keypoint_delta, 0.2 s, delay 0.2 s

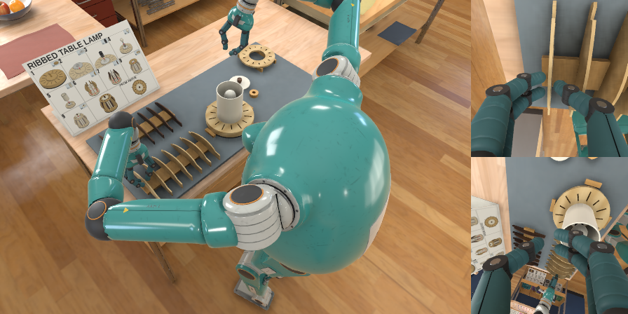R -4 659 952, -32 95 -6, 84 25 -48, 13, tips 0 -16 146, 12 14 147, -12 14 146. L -287 886 542, 7 98 -17, 72 7 69, 10, tips 0 14 146, 12 -13 147, -12 -13 147. Base. Camera 953, 2 81 59, 100 -2 0

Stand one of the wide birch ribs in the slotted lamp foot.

R500500500496498502504501498t500500499i500500500m500500500 L501503500492499494506500508t500493500i500508500m500508500 B500500500
